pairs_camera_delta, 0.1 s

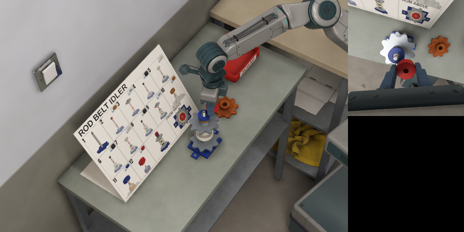R 120 -30 1799, 7 60 80, 27 -78 56, 38. Camera 1621, -6 -60 -80

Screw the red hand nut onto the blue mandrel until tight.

position x=-22 y=+1 z=-18 rotation rx=-0.1 ry=-0.7 rz=+0.0 grip=-14
